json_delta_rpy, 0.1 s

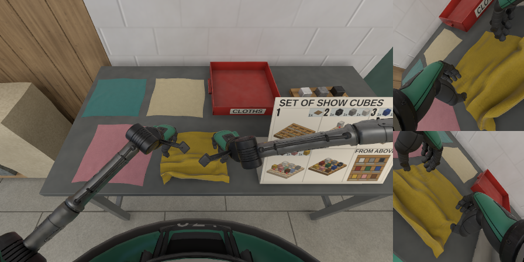R 388 -81 47, 3 0 -100, 96 26 3, 42, tips 14 18 124, 21 75 125, 4 75 125, -13 76 122, -28 77 110. L 413 96 40, -4 2 -100, -97 25 5, 42, tips 15 -18 124, 21 -75 125, 4 -75 125, -13 -75 122, -28 -77 109. Base. Head 0 54. Camera 79 0 620, 58 0 -82, 0 -100 0

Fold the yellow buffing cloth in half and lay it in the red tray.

{"right": {"position": {"x": -0.6, "y": -0.2, "z": -4.9}}, "left": {"position": {"x": -4.3, "y": -0.1, "z": -1.0}, "rotation": {"roll": -0.5, "pitch": -1.3, "yaw": 0.0}}}
